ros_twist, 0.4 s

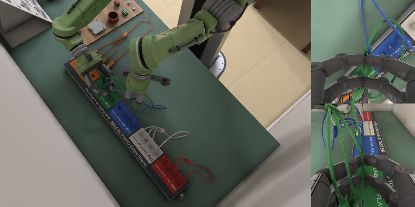R 611 -22 68, 22 90 -38, 97 -23 2, 0, tips 18 -1 144, 18 7 145, -18 7 146, -18 -8 145. L 571 73 131, 5 -10 -99, 91 42 0, 0, tips 18 8 131, 18 -5 131, -18 -6 131, -18 7 131. Base. Camera 856 308 980, -32 -17 -93, -61 79 6

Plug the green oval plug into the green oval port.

right_twist: {linear: {x: -0.003, y: -0.001, z: -0.018}, angular: {x: 0.00, y: 0.00, z: 0.00}}
right_gripper: {position: 0.000}
right_thumb: {thumb_x: 0.000, thumb_y: 0.000, thumb_z: 0.000}
right_index: {index_x: 0.000, index_y: 0.000, index_z: 0.000}
right_middle: {middle_x: 0.000, middle_y: 0.000, middle_z: 0.000}
right_ring: {ring_x: 0.000, ring_y: 0.000, ring_z: 0.000}
left_twist: {linear: {x: -0.001, y: 0.000, z: 0.001}, angular: {x: 0.00, y: 0.00, z: 0.00}}
left_gripper: {position: 0.000}
left_thumb: {thumb_x: 0.000, thumb_y: 0.000, thumb_z: 0.000}
left_index: {index_x: 0.000, index_y: 0.000, index_z: 0.000}
left_middle: {middle_x: 0.000, middle_y: 0.000, middle_z: 0.000}
left_ring: {ring_x: 0.000, ring_y: 0.000, ring_z: 0.000}
cmd_vel: {linear: {x: 0.000, y: 0.000}, angular: {z: 0.000}}
